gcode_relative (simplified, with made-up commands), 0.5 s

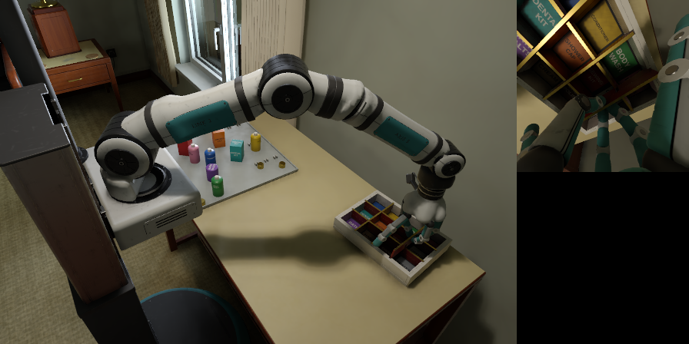R 638 -387 71, -3 -4 -100, 8 -100 3, 4, tips 0 -6 146, 118 -38 124, 7 10 146, -7 10 146, -112 -36 129. Base. Camera -45 -661 799, 43 64 -64, 83 -55 0

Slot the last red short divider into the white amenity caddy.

G91 G1 X-2.2 Y0.9 Z-6.0 A-0.1 B-1.9 C0.0 S0.0
